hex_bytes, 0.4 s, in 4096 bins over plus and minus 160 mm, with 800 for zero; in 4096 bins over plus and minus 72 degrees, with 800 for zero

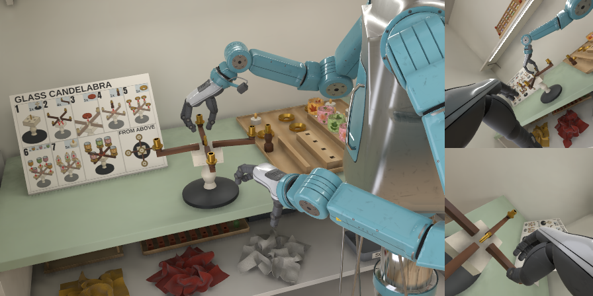R -107 587 1353, -7 99 11, -99 -6 -13, 27, tips 15 26 124, 21 67 125, 4 67 125. L 30 590 949, -31 84 44, 49 54 -68, 96, tips 15 12 123, 21 -106 124, 4 -106 125. Base. Camera 763, -3 44 90, 100 8 0

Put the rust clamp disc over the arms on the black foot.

7F180877B800800800B7A8008008007FA80C807800800800800800800800800800000800800800800800800800800800800800800
